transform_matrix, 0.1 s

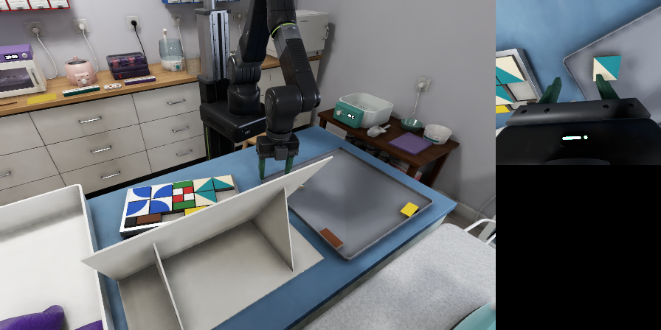R 512 -247 57, 0 -1 -100, 49 87 -1, 67. Base. Camera 944 -711 541, -62 52 -58, 64 77 1
matrix: -0.873 0.488 -0.005 0.512 0.488 0.873 -0.008 -0.247 0.000 -0.010 -1.000 0.057; gripper: 0.067
base: 0.000 0.000 0.000

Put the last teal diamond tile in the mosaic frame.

matrix: -0.868 0.496 -0.001 0.530 0.496 0.868 -0.001 -0.207 0.000 -0.002 -1.000 0.049
